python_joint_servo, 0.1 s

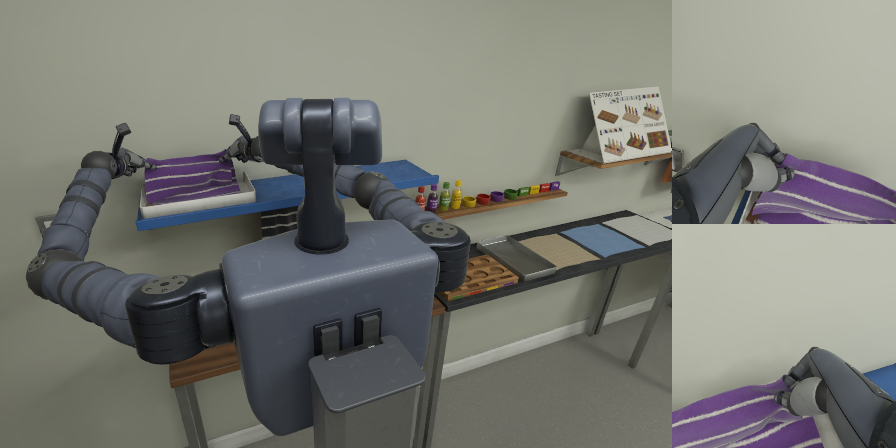R joints 88 9 -71 61 32 -47 107, 796 52 1432, 50 68 -54, 86 -47 21, 0, tips 14 41 125, 16 53 126, 6 45 62, -10 43 56, -22 42 51. L joints 79 40 -53 64 68 -40 59, 800 259 1433, 48 -70 -53, -87 -45 -21, 0, tips 15 -40 125, 16 -52 126, 7 -45 63, -10 -43 56, -22 -42 51. Torso joints 928. Base. Camera -455 174 1816, 83 -32 -45, -37 -93 -1
right.servo_j([1.540, 0.155, -1.241, 1.060, 0.556, -0.826, 1.869])
right.gripper.move(0.000)
right.move_thumb(0.014, 0.041, 0.125)
right.move_index(0.016, 0.053, 0.126)
right.move_middle(0.006, 0.045, 0.062)
right.move_ring(-0.010, 0.043, 0.056)
right.move_little(-0.022, 0.042, 0.051)
left.servo_j([1.379, 0.693, -0.918, 1.122, 1.186, -0.701, 1.036])
left.gripper.move(0.000)
left.move_thumb(0.015, -0.040, 0.125)
left.move_index(0.016, -0.052, 0.126)
left.move_middle(0.007, -0.045, 0.063)
left.move_ring(-0.010, -0.043, 0.056)
left.move_little(-0.022, -0.042, 0.051)
torso.move(0.928)
base.move(0.000, 0.000, 0.000)

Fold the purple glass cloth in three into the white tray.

right.servo_j([1.551, 0.170, -1.271, 1.086, 0.570, -0.834, 1.889])
right.gripper.move(0.001)
right.move_thumb(0.016, 0.052, 0.121)
right.move_index(0.018, 0.042, 0.122)
right.move_ring(-0.011, 0.044, 0.055)
right.move_little(-0.022, 0.042, 0.050)
left.servo_j([1.376, 0.705, -0.924, 1.147, 1.173, -0.717, 1.053])
left.move_thumb(0.015, -0.052, 0.122)
left.move_index(0.018, -0.041, 0.122)
left.move_ring(-0.010, -0.042, 0.056)
base.move(0.000, 0.000, -0.001)
